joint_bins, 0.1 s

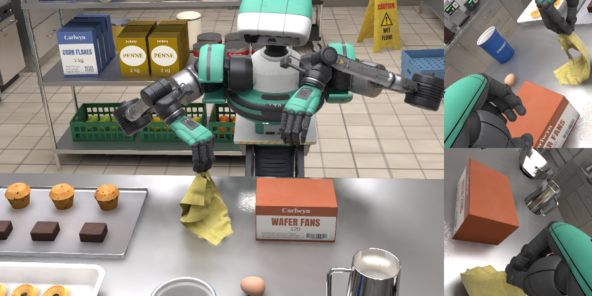R joints 71 51 -34 100 -87 83 160, 526 -181 171, 7 11 -99, 48 86 13, 0, tips 15 41 125, 22 49 125, 4 51 126, -13 47 121, -28 49 109. L joints 103 47 -65 123 76 -80 46, 455 41 215, 11 -8 -99, -85 50 -14, 24, tips 15 -27 124, 21 -66 125, 4 -67 125, -13 -67 122, -28 -69 109. Torso joints 221. Camera 1702 -12 872, -87 -9 -48, -8 100 -4

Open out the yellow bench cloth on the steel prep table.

132 129 133 122 134 131 125 0 128 128 128 128 128 128 128 128 128 128 128 128 128 128 128 128 128 128 128 128 128 128 65 128 128 128 128 128 128 128 128 128 128 128 128 128 128 128 128
